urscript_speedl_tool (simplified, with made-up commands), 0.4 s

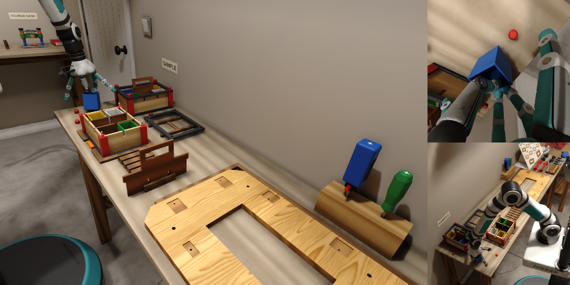R -522 413 1082, 17 98 4, -23 0 97, 0, tips 0 -5 144, 100 -32 139, 6 7 147, -5 6 148, -102 -33 139. Base. Camera 484, 3 51 86, 100 -7 0

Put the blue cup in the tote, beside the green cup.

speedl(in_tool([-0.012, -0.002, -0.059, 0.00, 0.00, 0.00]), a=5)
rq_move(215)
set_thumb([0.000, 0.000, 0.000])
set_index([-0.017, 0.006, 0.010])
set_middle([0.000, 0.000, 0.000])
set_ring([0.000, 0.000, 0.000])
set_little([0.000, 0.000, 0.000])
set_base([0.000, 0.000, 0.000])
